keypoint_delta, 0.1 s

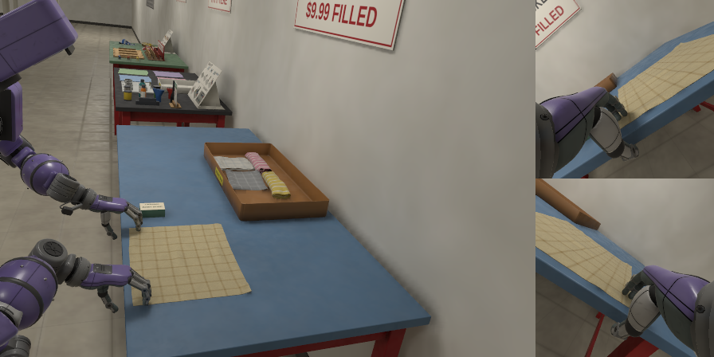R -250 692 833, 35 93 12, 88 -37 30, 59, tips 15 10 124, 21 83 125, 4 84 125, -13 84 121. L -357 691 1152, 36 93 11, -88 37 -29, 59, tips 15 -10 125, 21 -84 125, 4 -84 125, -13 -84 122. Base. Camera 694, 5 37 93, 99 -12 0

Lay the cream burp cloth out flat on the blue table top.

R500501500496503499504499502t500501500i500500500m500499500r500500500 L500502500496501499504498501t500500500i500500500m500500500r500500500 B500500500
